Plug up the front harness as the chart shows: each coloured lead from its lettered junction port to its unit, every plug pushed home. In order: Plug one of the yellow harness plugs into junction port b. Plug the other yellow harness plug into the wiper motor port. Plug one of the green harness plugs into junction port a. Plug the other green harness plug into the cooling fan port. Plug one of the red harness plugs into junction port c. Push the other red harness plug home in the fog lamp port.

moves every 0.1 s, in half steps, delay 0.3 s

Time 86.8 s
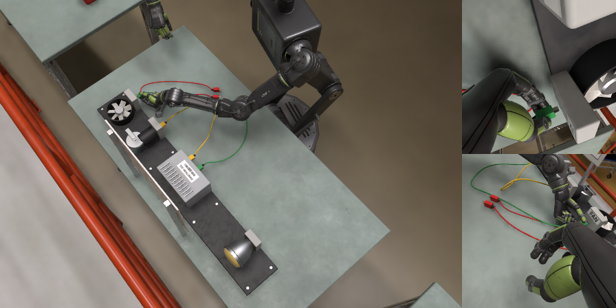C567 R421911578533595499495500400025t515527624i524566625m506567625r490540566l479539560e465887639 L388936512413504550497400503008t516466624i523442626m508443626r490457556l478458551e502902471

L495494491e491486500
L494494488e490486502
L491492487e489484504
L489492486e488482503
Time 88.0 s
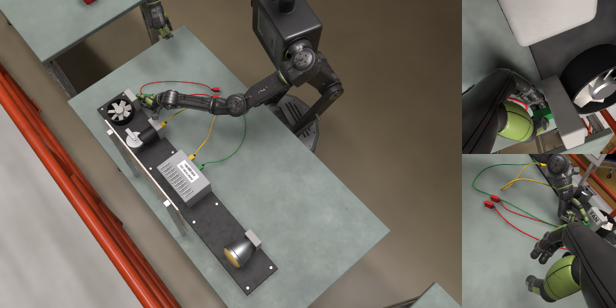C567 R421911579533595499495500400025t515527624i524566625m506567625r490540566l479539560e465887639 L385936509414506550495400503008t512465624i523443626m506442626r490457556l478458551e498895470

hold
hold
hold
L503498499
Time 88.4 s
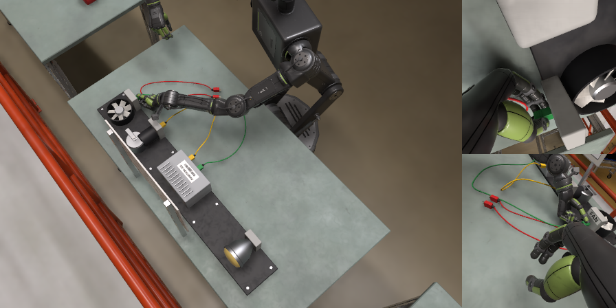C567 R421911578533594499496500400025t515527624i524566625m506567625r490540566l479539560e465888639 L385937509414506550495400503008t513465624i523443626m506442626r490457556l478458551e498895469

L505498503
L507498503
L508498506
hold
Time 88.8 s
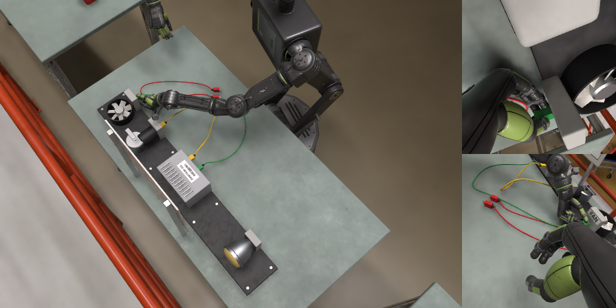C567 R421911578533595499495500400025t515527624i524566625m506567625r490540566l479539560e465888639 L385937509414506550495400503008t513466624i523443626m506442626r490457556l478458551e498895469

hold
L505498503t502477491i498512495m499511494
L504498502t501492498i499504499m500504499
Lt500501500i500499500m500499500
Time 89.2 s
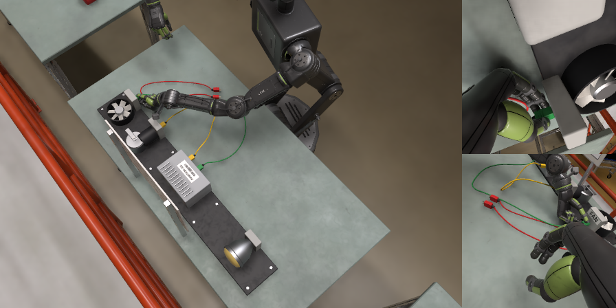C567 R421911578533594499495500400025t515527624i524566625m506567625r490540566l479539560e465887639 L385937509413505550496400503008t514466624i524443626m506442626r490457556l478458551e498896469

Lt500503500i500497500m500497500
Lt500504500i500495500m500495500
Lt500508499i500490499m500490499r500501502l500502504
Lt501506500i500493500m500493500r500502506l500501503
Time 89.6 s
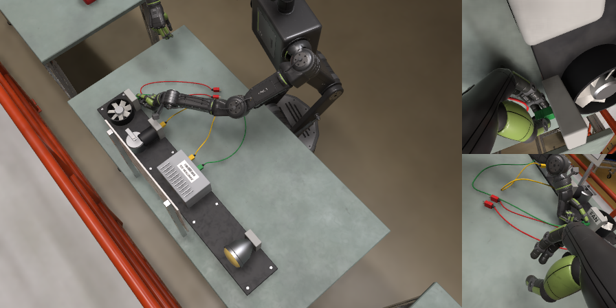C567 R421911579533595499495500400025t515527624i524566625m506567625r490540566l479539560e465887639 L385937509414506550495400503011t514468625i524441626m507441626r490457556l478458551e498896469

Lt501503500r500501504l501502506
Lt501499500l501500503
L506496496t500497500i500501500m500501500r500501505l501501505
L518496484t500498500i500502500m500502500r500500502l500500502
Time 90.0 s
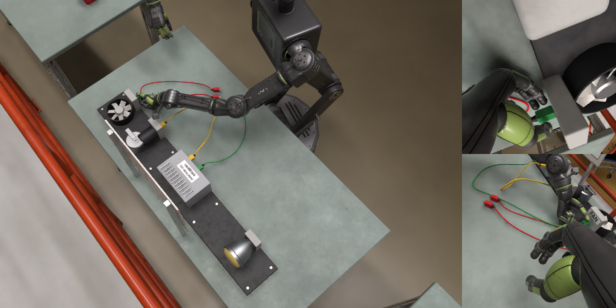C567 R421911579533594499495500400025t515527624i524566625m506567625r490540566l479539560e465887639 L385937510414506550495400503027t515475624i524433625m507433626r490459560l478459554e498896469

L532490473r500500502l500500502
L541464475497502501500r500500502l500500501
L543438485495508502500r500500502
L533430505482522505500e504468458
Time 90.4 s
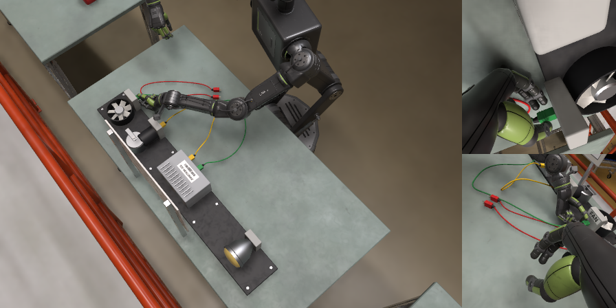C567 R421911579533594499495500400025t515527624i524566625m506567625r490540566l479539560e465887639 L387936508414506550495400503024t515472624i524434626m507434626r490459564l479460558e500896467

L522438524471538511500r500501501e487456476
L516460532465546512500
L515482529465548512500
L516490527468550511500
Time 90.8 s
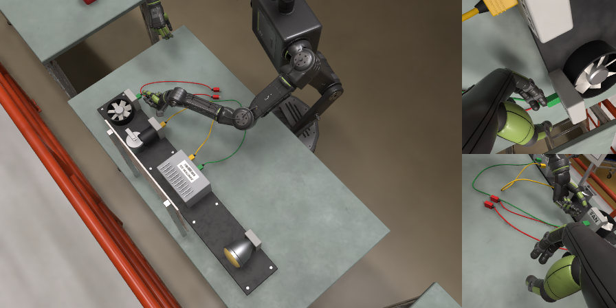C567 R421911578533595499495500400025t515527624i524566625m506567625r490540566l479539560e465887639 L395924507420509559499401513023t515472624i524435626m507434626r490459565l478461559e504894455

L519496525470550512500
L520498523471550515500
L522500524473550516500
L523498522475550515500
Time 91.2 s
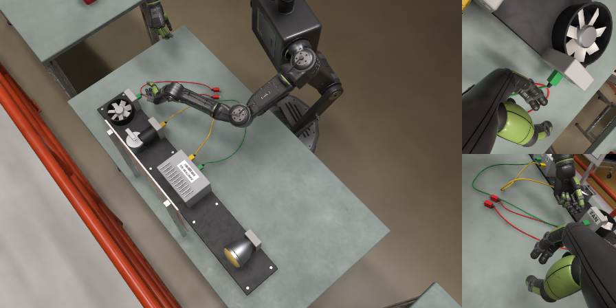C567 R421911579533594499495500400025t515527624i524566625m506567625r490540566l479539560e465887639 L399922514445521581517408536023t515472624i524435626m507434626r490460566l479461559e501888454

L524498520475550515500
L525498518477552516500
L527498517479552517500
L528496515481552517500e488488512
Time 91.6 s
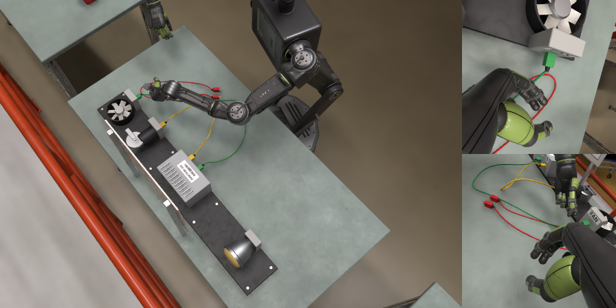C567 R421911578533595499495500400025t515527624i524566625m506567625r490540566l479539560e465887639 L404922519475534591542420542023t515472624i524435626m507434626r490460566l479461559e499886455

L529498514483552518500e488488512
L530498512483554521500e492494512
L531496510485554522500e490494513
L529496509486554520500
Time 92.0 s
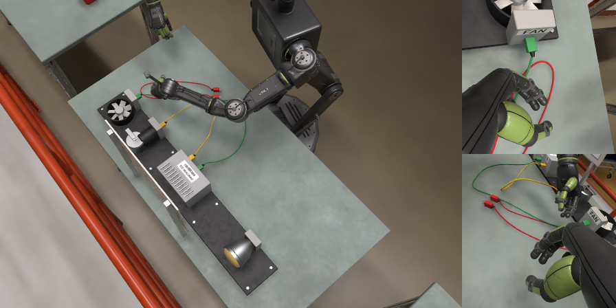C567 R421911578533594499495500400025t515527624i524566625m506567625r490540566l479539560e465887639 L411923523505547588567433532023t515472624i524435626m507434626r490460566l479461559e497883457

L530496507488556521500
L529494505490556522500
L530494503492556523500
L528494502493554523500
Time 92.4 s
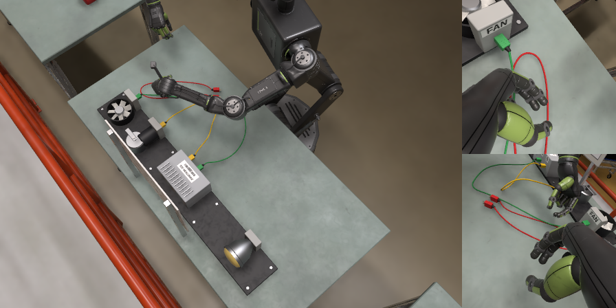C567 R421911578533595499495500400025t515527624i524566625m506567625r490540566l479539560e465887639 L418924525531560574585447507023t515472624i524435626m507434626r490460566l479461559e496882459

L527494499493554523500
L527492499495556524500
L525492499498556523500
L524494496500554524500
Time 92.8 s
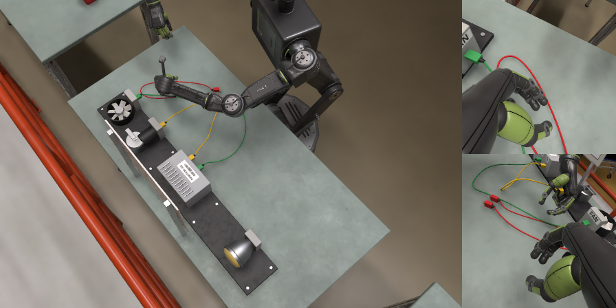C567 R421911579533595499495500400025t515527624i524566625m506567625r490540566l479539560e465887639 L424923525547571553588462473023t515472624i524435626m507434626r490460566l479461559e494881462

L522492495501554525500
L521492497501556525500e491484515
L520492496503554526500e487474509
L516490494505554527500e488468507
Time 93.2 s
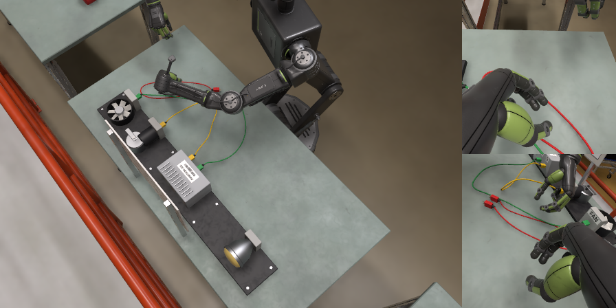C567 R421911579533594499495500400025t515527624i524566625m506567625r490540566l479539560e465887639 L429923524550581531575477438023t515472624i524435626m507434626r490460566l479461559e493881465

L515490492506552525500e488464507
L513492495507546523500e489470508
L511492496507538519500e492482512
L508494497505528513500
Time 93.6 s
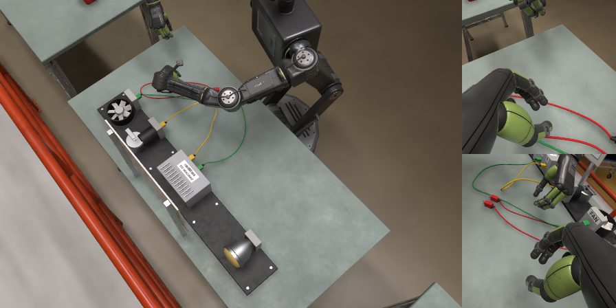C567 R421911578533594499495500400025t515527624i524566625m506567625r490540566l479539560e465887639 L432922522542590513546491412023t515472624i524435626m507434626r490460566l479461559e491876466

L505496498505518509500
L505496498502508505500
hold
L504498497500500500500
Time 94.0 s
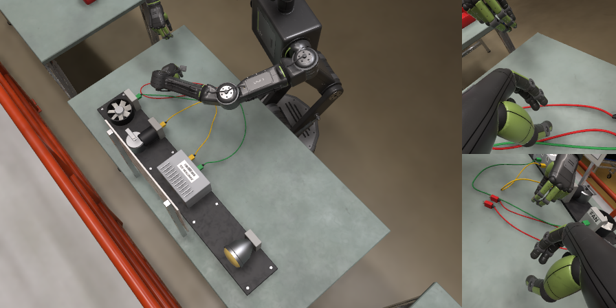C567 R421911578533594499495500400025t515527624i524566625m506567625r490540566l479539560e465887639 L433921522533594507523499403023t515472624i524435626m507434626r490460566l479461559e490872467

hold
hold
hold
hold
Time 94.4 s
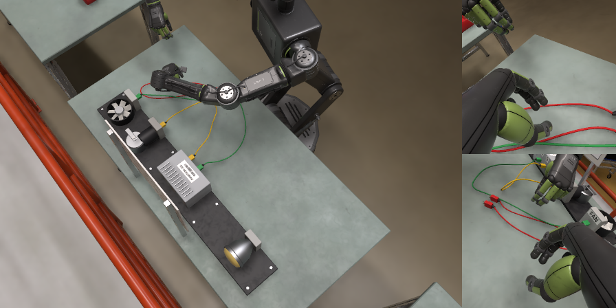C567 R421911578533595499495500400025t515527624i524566625m506567625r490540566l479539560e465887639 L433921521532595507520500402023t515472624i524435626m507434626r490460566l479461559e490872467

B498503497
B495513490
B490526479
B485538469
B481547462
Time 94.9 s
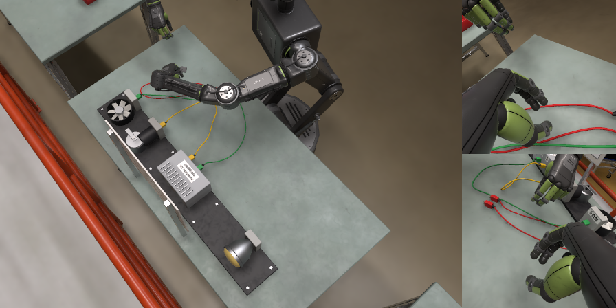C567 R422912579533594498495500400025t515527624i524566625m506567625r490540566l479539560e466887639 L434921522532594506520500402023t515472624i524435626m507434626r490460566l479461559e490872467

B480553458
B479555456
B480553457
B482547461
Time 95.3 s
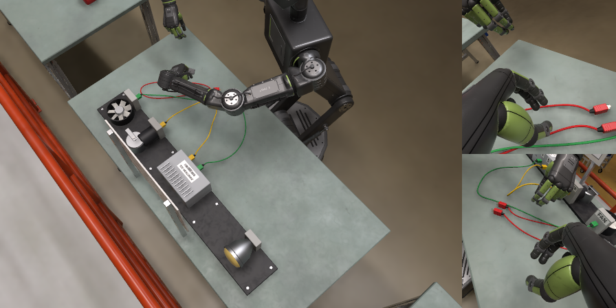C567 R440911577532595495485500401025t515527624i524566625m506567625r490540566l479539560e486887635 L446921519532595503510500400023t515472624i524435626m507434626r490460566l479461559e495872459

B486538469
B490527478
B495514489
hold
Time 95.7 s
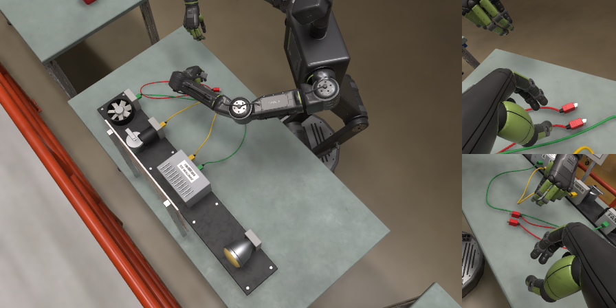C567 R461911573531595491472500404025t515527624i524566625m506567625r490540566l479539560e515887624 L460921515533595499497500400023t515472624i524435626m507434626r490460566l479461559e501872451

hold
hold
hold
hold
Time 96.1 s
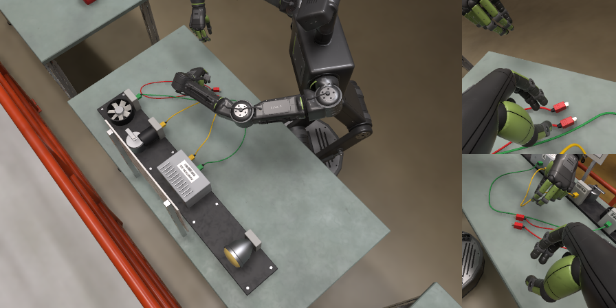C567 R465911572531595490470500405025t515527624i524566625m506567625r490540566l479539560e524887619 L462921514533594498494500400023t515472624i524435626m507434626r490460566l479461559e503872448

hold
hold
hold
hold
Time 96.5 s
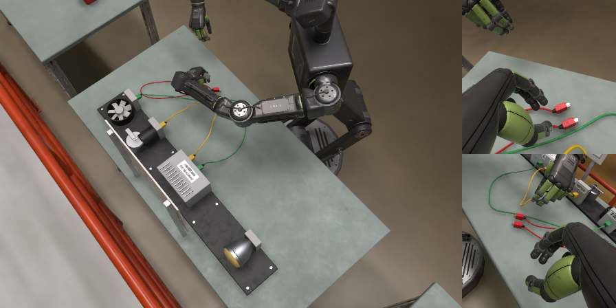C567 R465911572531595490470500405025t515527624i524566625m506567625r490540566l479539560e524887620 L462921514533595498494500400023t515472624i524435626m507434626r490460566l479461559e503872447

hold
hold
Le504520511
Le507530514
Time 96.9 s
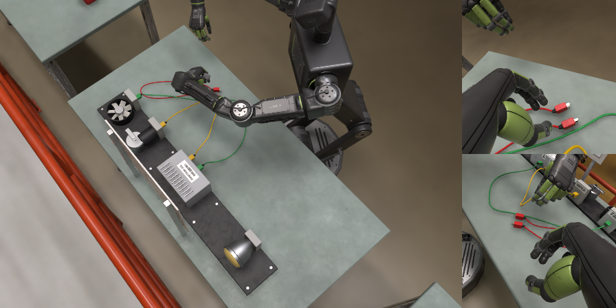C567 R465911573531594490470500405025t515527624i524566625m506567625r490540566l479539560e524887620 L462921514533594498494500400023t515472624i524435626m507434626r490460566l479461559e503872447

Le508530517
Le507526519
Le506524520
Le508522521
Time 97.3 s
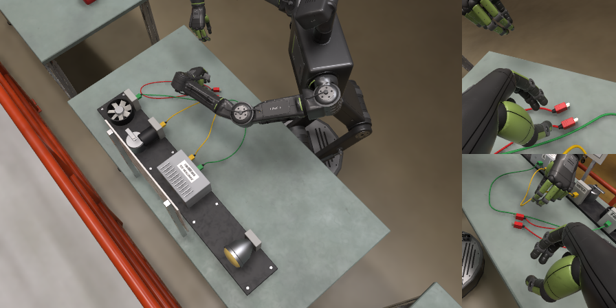C567 R465911572531595490470500405025t515527624i524566625m506567625r490540566l479539560e524887620 L462921514533594498495500400023t515472624i524435626m507434626r490460566l479461559e504875448

Le506518520
hold
hold
hold
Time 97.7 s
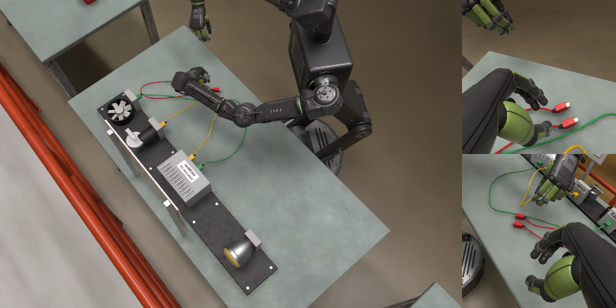C567 R465911573531594490470500405025t515527624i524566625m506567625r490540566l479539560e524887620 L462921514533594499495500400023t515472624i524435626m507434626r490460566l479461559e505881451

L510516498
L517538497e506514487
L521556497e508516479
L524564496e509518480
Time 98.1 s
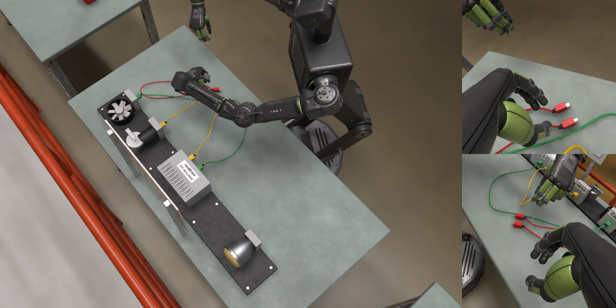C567 R465911573531595490470500405025t515527624i524566625m506567625r490540566l479539560e524888620 L462921514533595498495500400023t515472624i524435626m507434626r490460566l479461559e506883452

L524566496500498500500e510520483
L521558497t500499500i500501500m500501500
L519546498t500495499i500503499m500504499r500499499l500500499
L516534499t500499500i500501500m500501500r500499500l500501500
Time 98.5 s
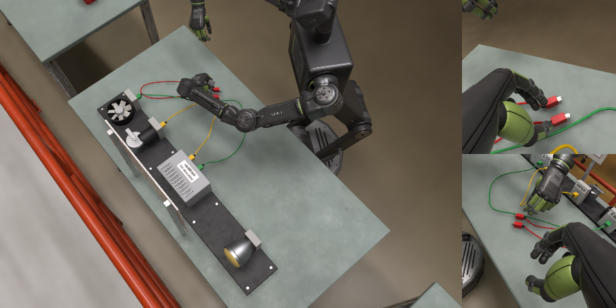C567 R465911572531595490470500405025t515527624i524566625m506567625r490540566l479539560e524887620 L467934514533594498495500400023t515472624i524435626m507434626r490460566l479461559e507887448

L512524497
L508514497m500499500r500500501
L506512496
Lt500498499i500502499m499500500
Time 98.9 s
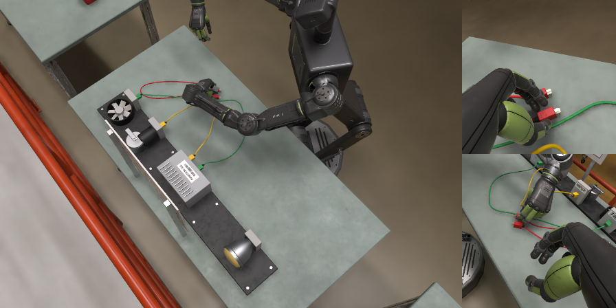C567 R465911573531594490470500405025t515527624i524566625m506567625r490540566l479539560e524887620 L470944514533595499495500400018t515470624i524436625m507437625r490459566l478461559e510892446

Lt501492498i499505499m500503499r500500498l501499499
Lt501487497i499507498m500506498r500500497l501499497
Lt500498501i500503501m500503501r499500500l501500500
Lt500501500i501500500m500500501r500500501l500500501
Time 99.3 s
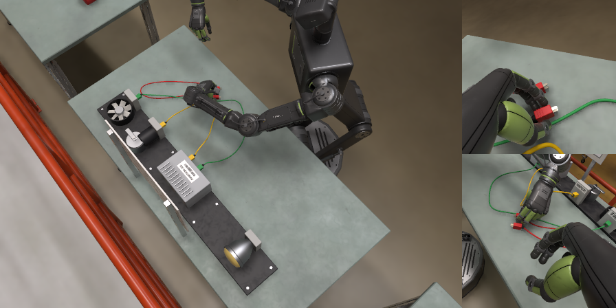C567 R465911573531594490470500405025t515527624i524566625m506567625r490540566l479539560e524887620 L470946514533594499495500400018t515470624i524437625m506437625r490460566l478461559e511893446

Lt501489496i499505498m500505498r500500499l500499500
Lt502477490i498510495m499510494r500500497l500500497
Lt503475489i498512495m499512494l501500497
Li498513495m499512494r500500497l501500498
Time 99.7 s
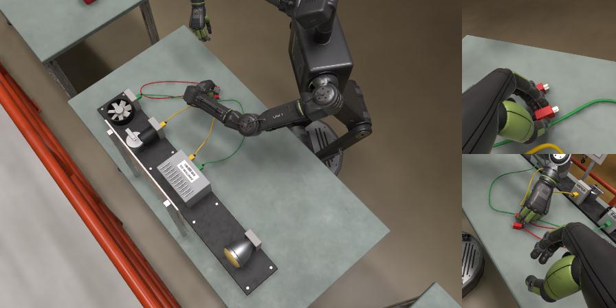C567 R465911572531595490470500405025t515527624i524566625m506567625r490540566l479539560e524887620 L471946514533595498495500400012t515467624i524440625m506440625r490460565l479461559e510893446

Lr500500497l501499498
Ll500500498
Lt502477490r500500497l500500498
L503492499
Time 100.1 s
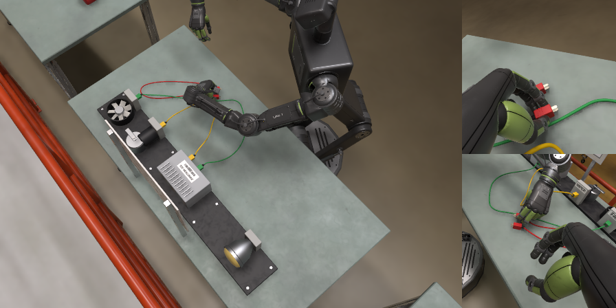C567 R465911573531594490470500405025t515527624i524566625m506567625r490540566l479539560e524887620 L470946514533595498495500400008t516464622i523440624m506441624r490460562l479460556e510893446

L504470497501496498500r500499497l500499498
L505444494502490492500
L511426485503474479500
L515420478505460467500r500499499l500499499
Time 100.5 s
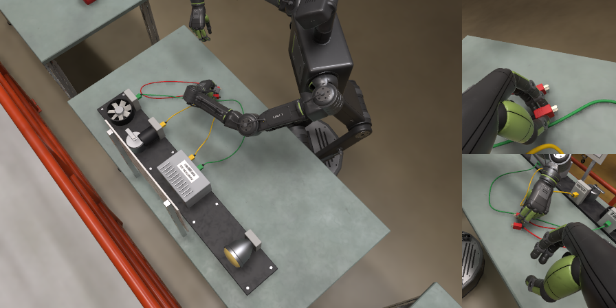C567 R465911573531594490470500405025t515527624i524566625m506567625r490540566l479539560e524887620 L471945514533594499496500400008t516464623i523440624m506441624r490460559l479460553e510893446

L514426471505454462500e509496444
L510436469505454461500e513498444
L506442468506452459500r499499499e518502444
L508450464504454458500
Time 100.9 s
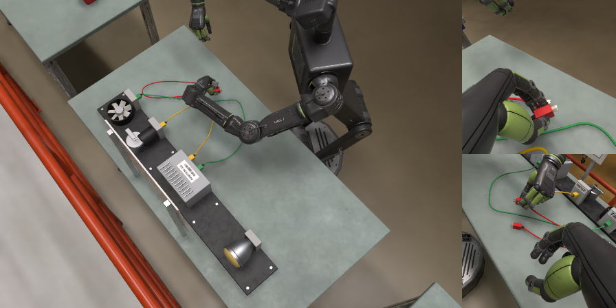C567 R465911572531594490470500405025t515527624i524566625m506567625r490540566l479539560e524887620 L473929511548587510519501402008t516464623i523440624m506441624r490459557l478459552e511892437

L505454461504454460500
L502458459504454460500
L500462453504454458500
L499468451504454458500
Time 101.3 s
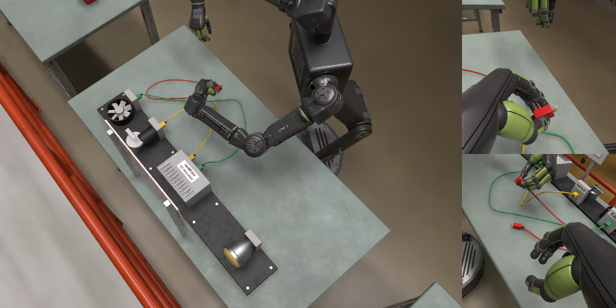C567 R465911572531594490470500405025t515527624i524566625m506567625r490540566l479539560e524887620 L475916504565568534551494414008t515464623i523440624m506441624r490458556l478458551e515892424

L500474449505454461500
L500478449506454459500
L500484445504454458500
L499488442505456461500
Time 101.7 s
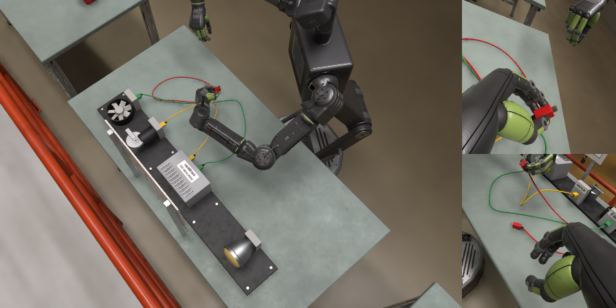C567 R465911572531594490470500405025t515527624i524566625m506567625r490540566l479539560e524887620 L474908495566546559574476437008t515464623i523440624m506441624r490458556l478458551e523893411

L500494440506454459500
L500500440506454459500e553488448
L501504436508454460500e557484449
L502508435509454462500
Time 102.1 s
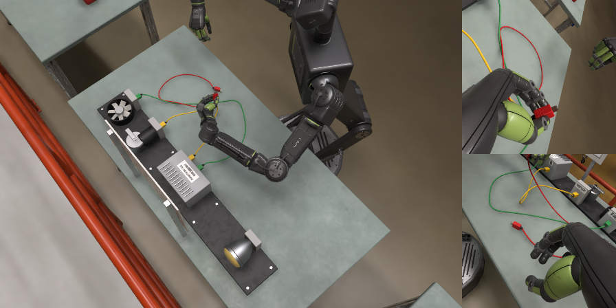C567 R465911572531594490470500405025t515527624i524566625m506567625r490540566l479539560e524887620 L473904484551524582581454463008t515464623i523440624m506441624r490458556l478458551e533894399

L503514433509454462500
L506518432509454462500
L509520429509452462500
L509524429509452462500
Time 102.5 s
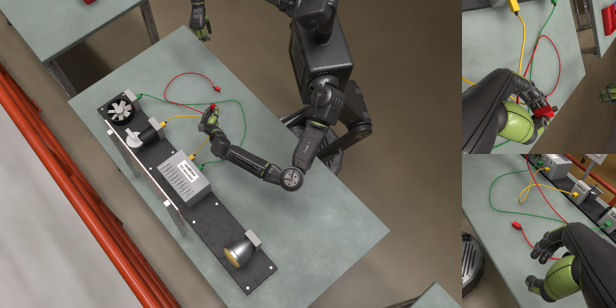C567 R465911572531595490470500405025t515527624i524566625m506567625r490540566l479539560e524887620 L472905471523507597572432487008t515464623i523440624m506441624r490458556l478458551e547891388

L511528430510452465500t501477491r500499500
L514530429511452468500
L515534425511450468500
L513538425511448468500
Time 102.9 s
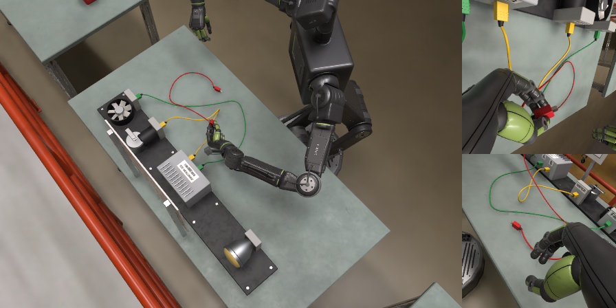C567 R465911572531595490470500405025t515527624i524566625m506567625r490540566l479539560e524887620 L472910455487498599551414505008t515464623i523440624m506441624r490458556l478458551e561885380

L514542423512448470500
L516546424513448473500
L516548424512450475500
L512546428510454478500
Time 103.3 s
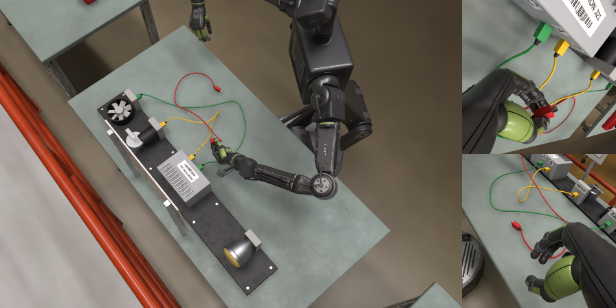C567 R465911572531595490470500405025t515527624i524566625m506567625r490540566l479539560e523887620 L473918438449497586524404511008t515464623i523441624m506441624r490457556l478458551e573878375

L508542437509460482500
L502538448507470486500
L497530465503482493500
L491522482
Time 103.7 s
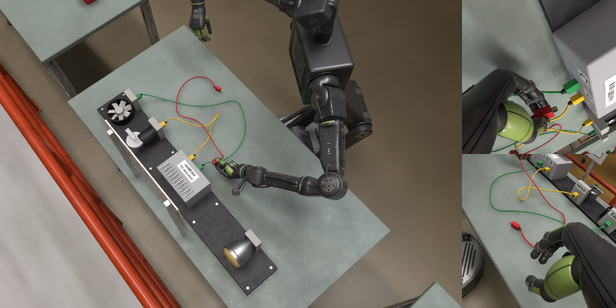C567 R465911572531595490470500405025t515527624i524566625m506567625r490540566l479539560e523887620 L475929421422502562503400507008t515464623i523441624m506441624r490457556l478458551e579872373

L493512492
hold
hold
hold
